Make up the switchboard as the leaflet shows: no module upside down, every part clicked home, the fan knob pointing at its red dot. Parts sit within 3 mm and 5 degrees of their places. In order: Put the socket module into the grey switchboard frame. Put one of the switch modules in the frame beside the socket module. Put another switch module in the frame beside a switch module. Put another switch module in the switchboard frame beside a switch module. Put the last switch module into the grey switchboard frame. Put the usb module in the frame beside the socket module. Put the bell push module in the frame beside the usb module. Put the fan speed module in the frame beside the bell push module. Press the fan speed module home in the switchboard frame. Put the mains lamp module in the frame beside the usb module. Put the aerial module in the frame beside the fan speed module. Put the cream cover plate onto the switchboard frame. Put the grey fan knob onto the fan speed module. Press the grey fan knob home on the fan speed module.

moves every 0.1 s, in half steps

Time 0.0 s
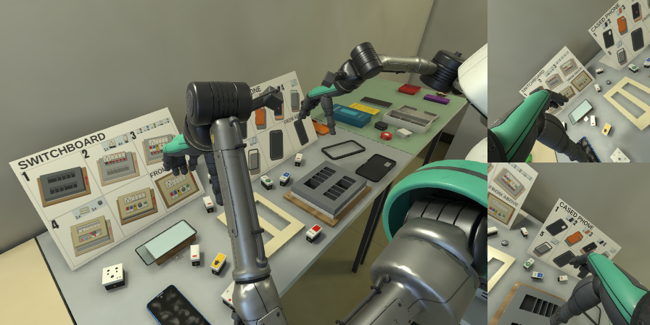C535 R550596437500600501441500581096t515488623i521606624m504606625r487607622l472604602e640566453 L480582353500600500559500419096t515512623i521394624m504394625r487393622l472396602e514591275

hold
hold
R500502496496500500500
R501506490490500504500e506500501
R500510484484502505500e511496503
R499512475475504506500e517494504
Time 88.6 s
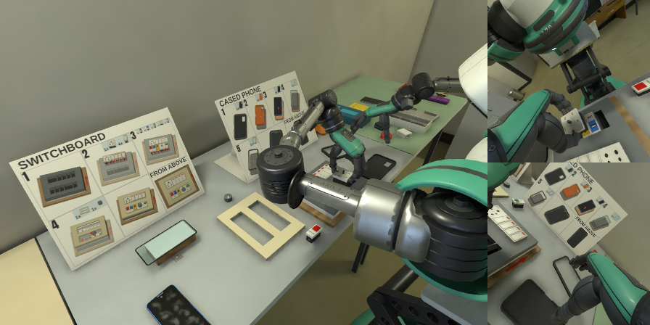C535 R608627470500600500417500555096t515488623i521606624m504606625r487607622l472604602e711577438 L574630423500600499426501567039t515481624i524427625m507426625r490457556l478458551e520589370

L524510523503514501500
hold
hold
hold
L498504501503500501500
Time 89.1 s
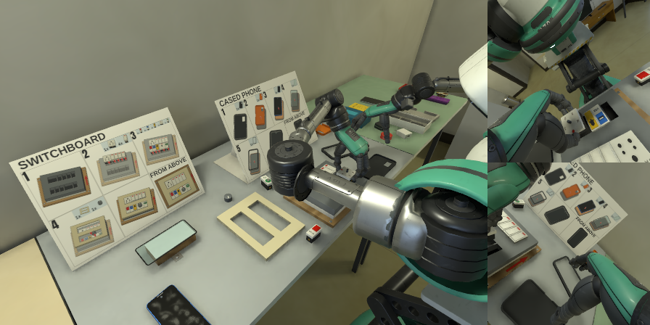C535 R608627469500600500417500555096t515488623i521606624m504606625r487607622l472604602e711576438 L577632426500600500430500571039t515481624i524427625m507426625r490457556l478458551e524589373

L498508501
L499514498501498502500
L499516498
L500514500
L500510500
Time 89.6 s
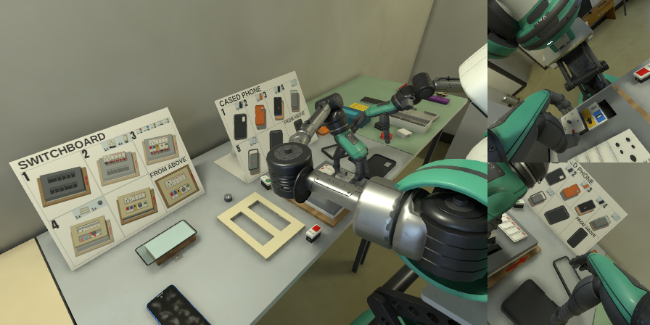C535 R608627469500600500417500555096t515488623i521606624m504606625r487607622l472604602e711577438 L576635426499600501430499571039t515481624i524427625m507426625r490457556l478458551e523591373

L500508500
L500508500
L500510500
L500514500
hold
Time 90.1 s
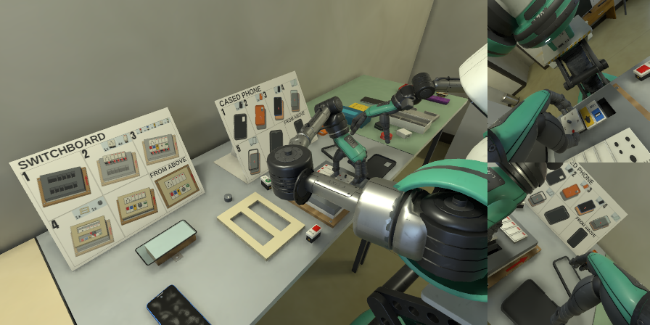C535 R608627469500600500417500555096t515488623i521606624m504606625r487607622l472604602e711576438 L577638426499600501429499571039t515481624i524427625m507426625r490457556l478458551e524592373

hold
hold
L499500498t502484497i499508499m499508498
L499502498t501495499i500503499m500503499
Lt500501500i500499500m500499500
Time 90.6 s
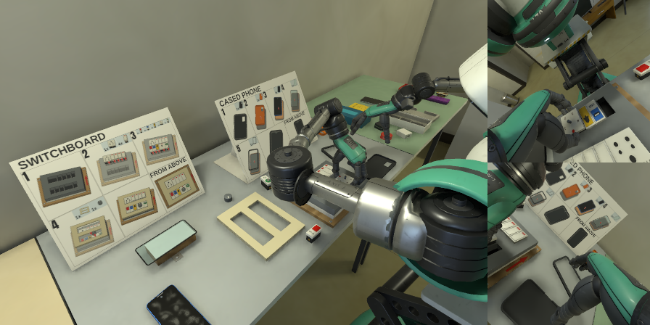C535 R608627469500600500417500555096t515488623i521606624m504606625r487607622l472604602e711576438 L576638426499600501430499571040t515482624i524426626m506426625r490457556l478458551e524593373

L500498500t500501500i500499500m500499500
Lt500501500i500498500m500498500
L500494500t500502500i500498500m500498500
L500486500t500505500i500494500m500494500r500501501l500501501
L502478499t500506500i500494500m500494500r500501502
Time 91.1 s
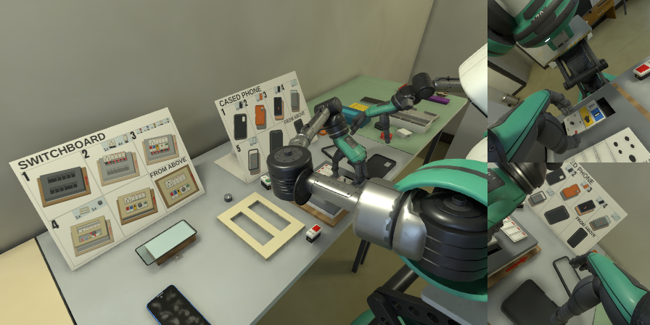C535 R608627469500600500417500555096t515488623i521606624m504606625r487607622l472604602e711577438 L576637426499600501429499571047t515485624i524423625m507422625r490457556l478458551e524592373

L511474491495502496500t500504500r500502506l501502505
L521474480493500493500r500501504l501501504
L527484472492500491500r500502504l501502504e495502496
L530494468492500491500r500501505l501502503e494506494
L525504475492500491500e498510497
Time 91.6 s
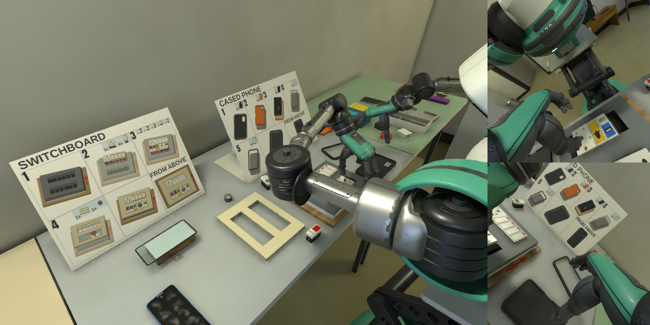C535 R608627469500600500417500555096t515488623i521606624m504606625r487607622l472604602e711577438 L582633421505600496430506571056t514489624i524418625m507418625r490460562l479461556e523592372

L518508484494500494500r500499503l500500502
L511516491496500498500r500500502
L505520497
L502522499l500499501
L500522500
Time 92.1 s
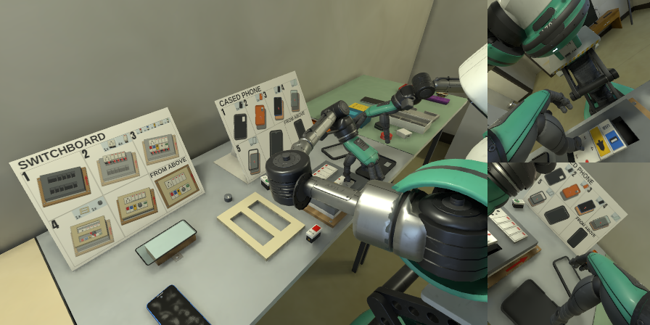C535 R608627469500600500417500555096t515488623i521606624m504606625r487607622l472604602e711577438 L585637418507599493430510571055t514488624i524418625m507418625r490460566l479461559e523595372

L499524498t501500500
L497526499
L497526499t501502501
hold
hold
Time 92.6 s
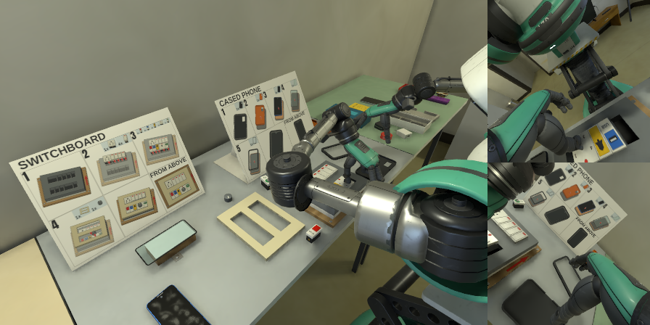C535 R608627469500600500417500555096t515488623i521606624m504606625r487607622l472604602e711576438 L585638418506600495430507571053t515487624i524418625m507418625r490460566l479461559e523595371

Lt500503501
L496520498t500499501i499503500m500503500
L495502496t500498500i499502500m500502500
L487482489t501490499i499505499m500505499r500499498l500500499
L459474464496502498500t502482497i499508499m499508498r500500497l501500497e463490466
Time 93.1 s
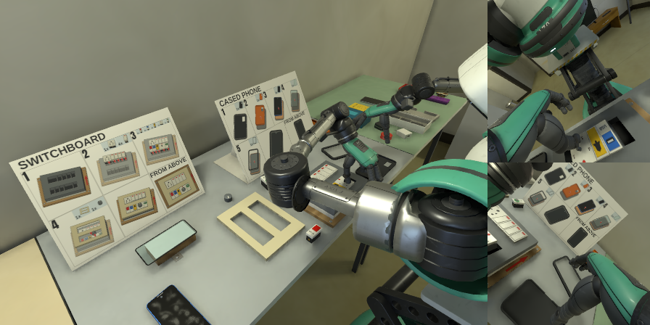C535 R608627470500600500417500555096t515488623i521606624m504606625r487607622l472604602e711577438 L583636417506600494430509571044t515481624i523422625m507421625r490460565l478461559e522595371

L431474437501502502500t502478496i499511499m499511498e440486436
L417486422504502502500t500507501i501498501m500499501r500500502l500500501e434490416
L415492418504504502500r500500502l500500502e439492408
L414500421502504503500e447492406
L414504421503504505500m500497500r500500501l500500501e455494403
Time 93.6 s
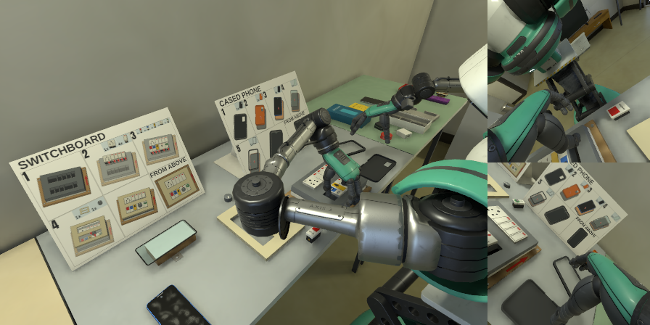C535 R608627469500600500417500555096t515488623i521606624m504606625r487607622l472604602e711577438 L561634397503600498432504573046t515484624i524422626m506422625r490460566l479461559e507593350

L415508423503504505500e462492399
L419518425503504505500e471496403
L440532445e484502428
L466538467501502502500
L485526488
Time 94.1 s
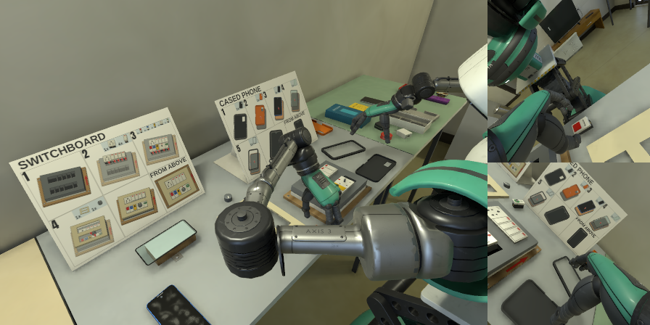C535 R608627469500600500417500555096t515488623i521606624m504606625r487607622l472604602e711577438 L546640384501600501434500575048t515485624i524422626m506421625r490460566l478461559e500592329

hold
hold
hold
L501512497t500496500i500504500m500503500
L501524497500502500500t500494500i500506500m500505500
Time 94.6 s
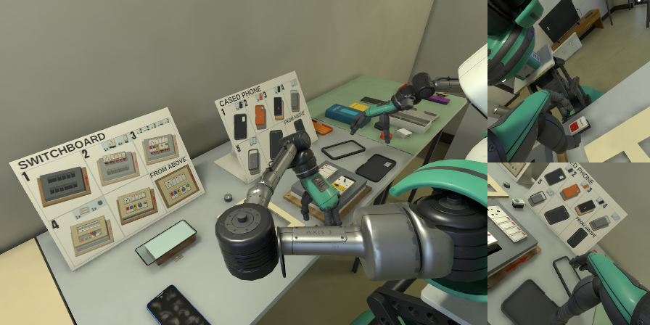C535 R608627469500600500417500555096t515488623i521606624m504606625r487607622l472604602e711577438 L545643383500600500434500575045t515483624i524423626m506423625r490460566l478461559e500593328

L499530498t500494500
L500530500t500495500i500506500m500505500
L502524499t500496500i500506500m500505500
L500514500t500496500i500506500m500505500
L500506500t500496500i500506500m500505500
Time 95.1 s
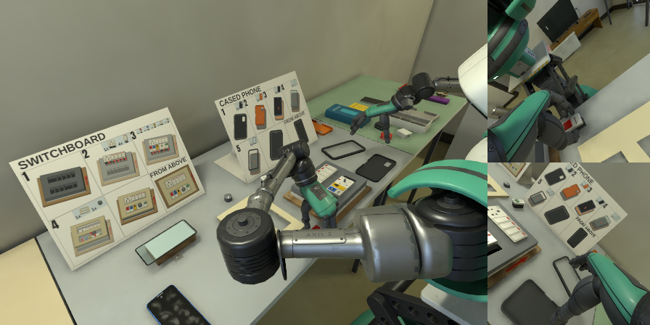C535 R608627469500600500417500555096t515488623i521606624m504606625r487607622l472604602e711577438 L545648383501600500434500575029t516476624i524433626m506431625r490460566l478461559e501596328

Lt500496500i500506500m500505500
Lt499496500i500506500m500505500
Lt499495500i500506500m500505500
Lt500495500i500507500m500505500
Lt500500499i499501499m500505500
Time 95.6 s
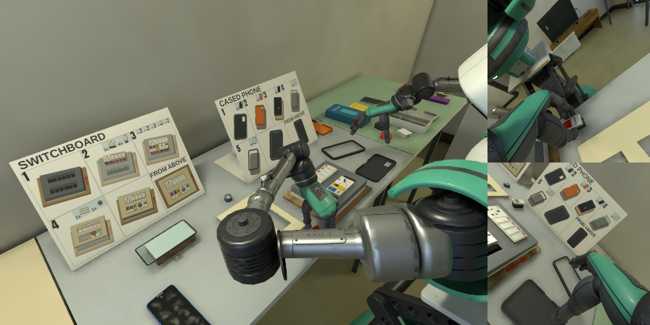C535 R608627469500600500417500555096t515488623i521606624m504606625r487607622l472604602e711577438 L545649383501600500434500575019t515473625i525440627m506437626r490460566l478461559e501596328

Lt501495499i499504499m500501500
Lt502486496i498507497m500504498r500500498l500500498
Lt502477493i498511496m500506496r500500497l501500497
Lt502476492i498513495m500509495
L500496500m499509496r500500497l501499497
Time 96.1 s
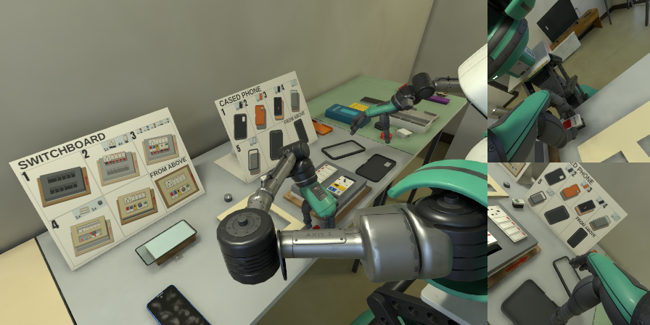C535 R608627469500600500417500555096t515488623i521606624m504606625r487607622l472604602e711577438 L545649383501600500434500575017t514471624i524440626m507438625r490460563l479461557e501596328

L500474500t503478493r500500497
L500450500500496500500l500500498
L502434503498476501500r500500497l500500498
L506432510498454501500e494470478
L514442522500436500500r500500497l500499498e494474475
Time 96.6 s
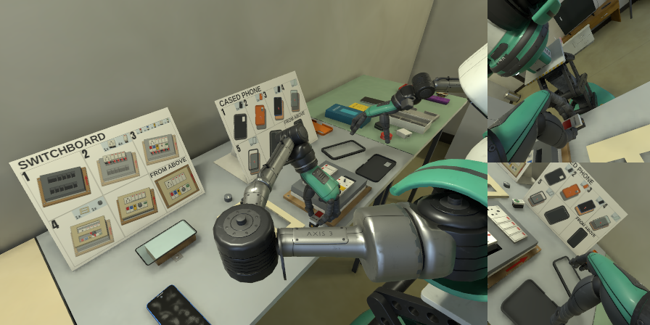C535 R608627470500600500417500555096t515488623i521606624m504606625r487607622l472604602e711577438 L546635385500600500419500559017t514471624i524440626m506438625r491460559l479460553e500591326

L519456535500428500500e496482479
L525472545500426500500e498490489
L529480551500426500500r499499498l500499498
L531492551500426500500
L532496553500426500500
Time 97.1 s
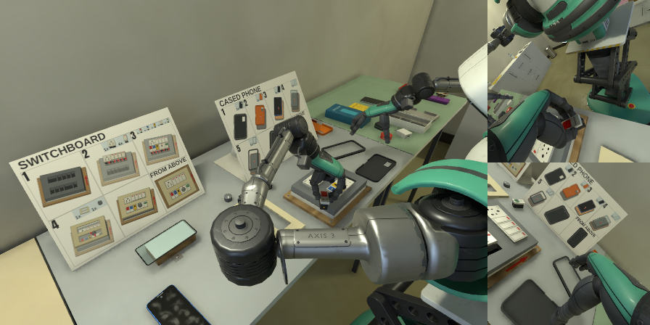C535 R608627470500600500417500555096t515488623i521606624m504606625r487607622l472604602e711577438 L553629397500600499400500496017t514471624i524440626m506438625r490459557l478459551e499589322

L531500554502426499500t504478493r500498499
L531500554502426499500e499492498
L532504553503426501500e499488503
L531506551503428501500
L526510538502442499500
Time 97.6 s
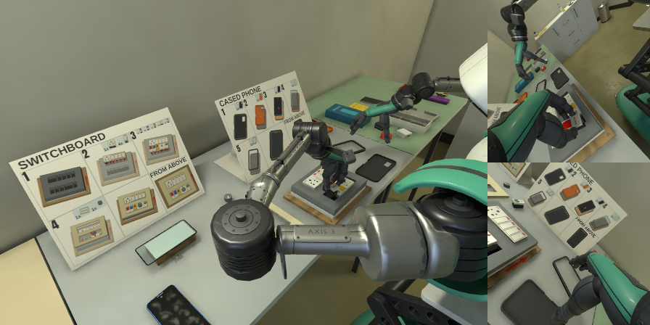C535 R608627469500600500417500555096t515488623i521606624m504606625r487607622l472604602e711576438 L561630410500600499423500436017t514471624i524440626m506438625r490458556l478459551e499587324

L518512526502460499500
L508510514501478502500
hold
hold
L500500500502500499500
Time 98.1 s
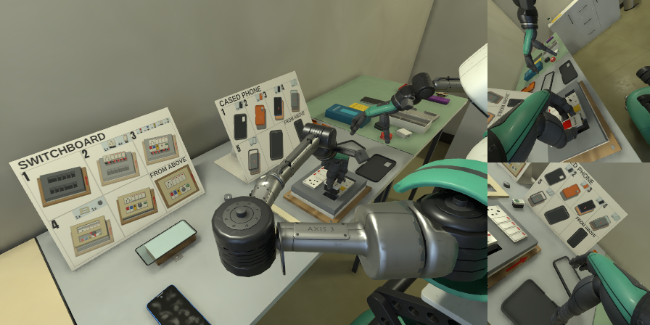C535 R608627469500600500417500555096t515488623i521606624m504606625r487607622l472604602e711576438 L563631413500600500433500426017t514471624i524440626m506438625r490458556l478459551e499587326

L500500500
hold
hold
L499504498
L499510498502498499500
L499518498
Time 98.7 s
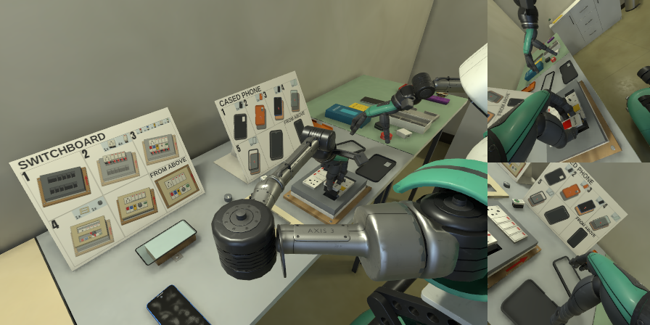C535 R608627469500600500417500555096t515488623i521606624m504606625r487607622l472604602e711576438 L563633413501600501433501426017t514471624i524440626m506438625r490458556l478459551e499588325

L499520498
L499518498
L500512500
L500506500
L500506500
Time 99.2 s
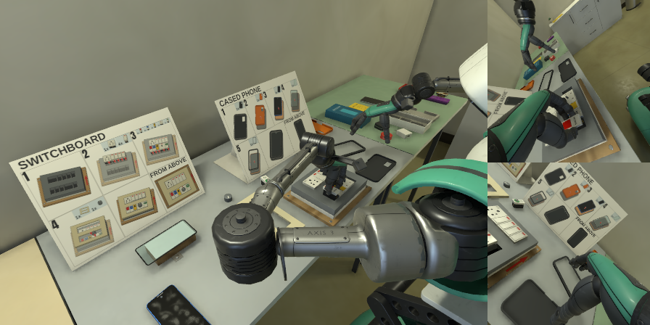C535 R608627469500600500417500555096t515488623i521606624m504606625r487607622l472604602e711576438 L563636413501600501433501426017t514471624i524440626m506438625r490458556l478459551e500589324

L500510500
L500514500
L500510500
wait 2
L500506500t501488497i499506498m500504498
Lt500499500i500501500m500501500
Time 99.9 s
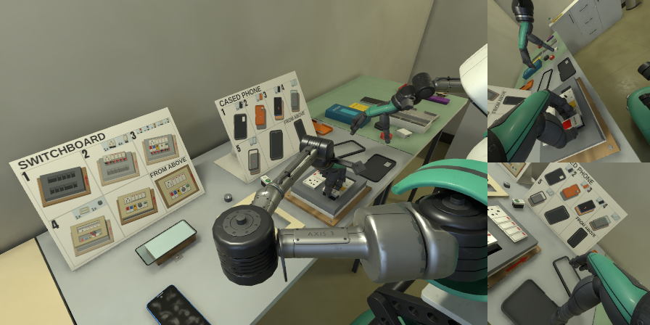C535 R608627469500600500417500555096t515488623i521606624m504606625r487607622l472604602e711576438 L563638413501600501433502426017t514471624i525440626m506438624r490458556l478459551e500590324

Lt500501500i500499500m500499500
Lt500502500i500498500m500498500
L499502498t500502500i500498500m500497500
L499496498t500502500i500497500m500497500
L500486500t501507500i500487500m500492501r500500503l500500502
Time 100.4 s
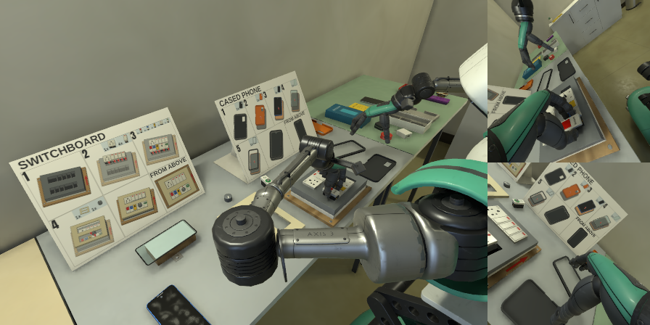C535 R608627469500600500417500555096t515488623i521606624m504606625r487607622l472604602e711576438 L563638413501600501433501426024t514475625i525437626m506435625r490458556l478459551e500590324

L502472503502500499500t501512500i499483500m500487501r500501504l500501503
L511468514504500495500t501514500i499482500m500484501r500502507l501502506e497484511
L521470527509500492500t500509500m500489500l500501503e500492519
L522486531509500492500i500495500r500500504
L517502525507500493500r500500502l500500502
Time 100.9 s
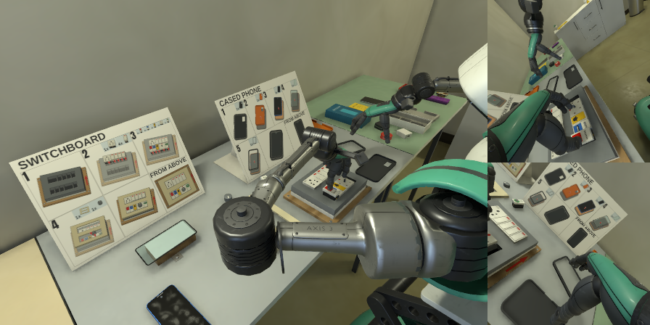C535 R608627470500600500417500555096t515488623i521606624m504606625r487607622l472604602e711577438 L567632418506600506433509426056t515489625i524418626m506418626r490459563l478460555e500589327

L509516511r500500502
L503522501r500500502
L499526498r500500502l500500502
L500534500t500498500
L500542500t501497500
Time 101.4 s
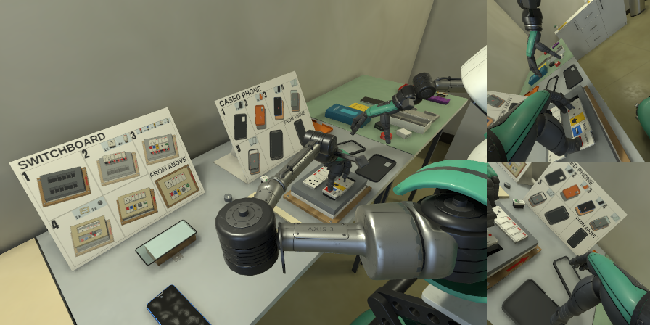C535 R608627469500600500417500555096t515488623i521606624m504606625r487607622l472604602e711577438 L567636419506600507433509426057t514490624i524417626m506418625r490459566l478460559e500590329

L500544500
L499538498l501501501
Lt500497501
hold
hold
L498498501502498496500
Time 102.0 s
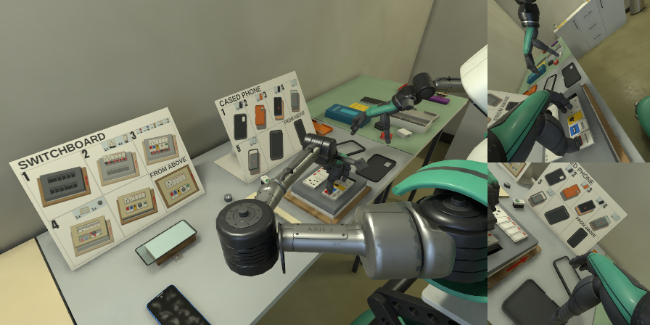C535 R608627469500600500417500555096t515488623i521606624m504606625r487607622l472604602e711577438 L567637419505600506434508426055t515488624i524417626m506418625r490460566l479461560e500591329

L497478502502496496500
L497474502505496497500
L499484498503498498500t500501500
hold
hold
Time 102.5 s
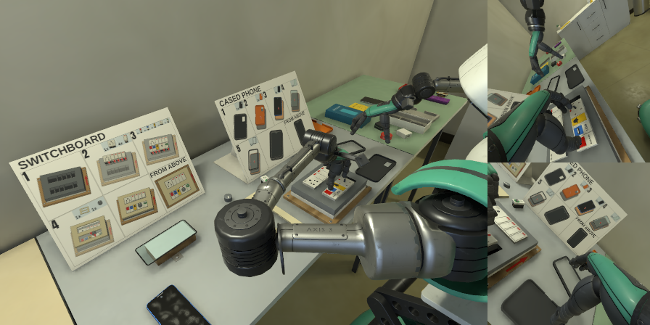C535 R608627469500600500417500555096t515488623i521606624m504606625r487607622l472604602e711577438 L567634419507599508435510424055t515488625i524417626m506418625r490460566l479461560e500591328

L500500500t500501500
Lt500503500i499497500m500504498
Lt500510501i496489501m499518489
Lt500518500i494482500m499532471
Lt500520499i493481498m500533458
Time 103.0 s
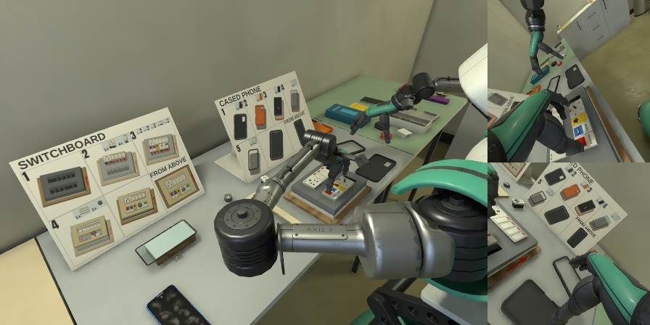C535 R608627469500600500417500555096t515488623i521606624m504606625r487607622l472604602e711577438 L567634419507599508435510424063t515501625i519402626m505444606r490460566l479461560e500591328

Lt501515498i495488497m501518463
Lm500507477
Lt500503499m501501491
Lm500501496
L492498502500494500500t499493501i499502501
